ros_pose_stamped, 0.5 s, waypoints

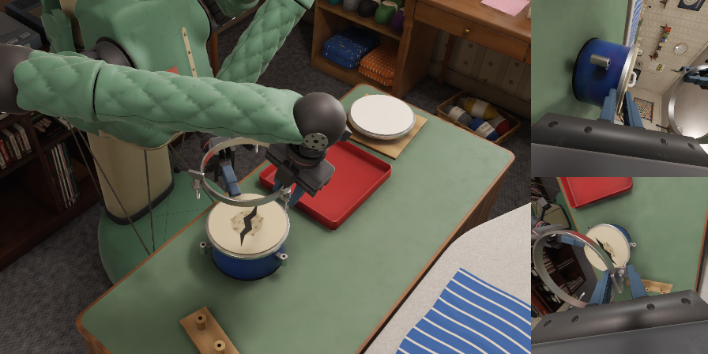R 752 -332 1113, -26 1 -97, 96 -4 -26, 28. L 580 -278 952, 82 -53 -21, 18 -11 98, 14. Base. Camera 1177 -961 1926, -42 56 -71, 79 61 1
right_pose: {position: {x: 0.7524, y: -0.3321, z: 1.1135}, orientation: {x: -0.715, y: -0.686, z: 0.090, w: 0.096}}
right_gripper: {position: 0.0278}
left_pose: {position: {x: 0.5805, y: -0.2784, z: 0.9516}, orientation: {x: 0.683, y: 0.374, z: 0.301, w: 0.550}}
left_gripper: {position: 0.0139}
base: {forward: 0.0000, left: 0.0000, turn_left: 0.000}

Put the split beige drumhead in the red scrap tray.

right_pose: {position: {x: 0.7525, y: -0.3320, z: 1.1142}, orientation: {x: -0.715, y: -0.686, z: 0.089, w: 0.096}}
right_gripper: {position: 0.0003}
left_pose: {position: {x: 0.5830, y: -0.2782, z: 0.9920}, orientation: {x: 0.687, y: 0.376, z: 0.299, w: 0.546}}
left_gripper: {position: 0.0000}
base: {forward: -0.0006, left: 0.0000, turn_left: 0.000}
